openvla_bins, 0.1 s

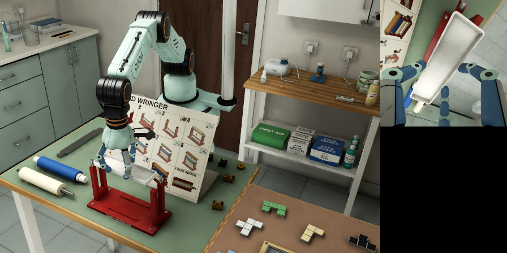R -202 123 1056, -1 86 50, -49 43 -76, 66, tips 0 -46 146, 31 22 146, -32 22 146. Base. Camera 816, 1 -87 -50

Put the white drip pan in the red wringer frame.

128 129 129 128 128 128 91 128 128 128 128 128 128 128 128 128 128 128 128
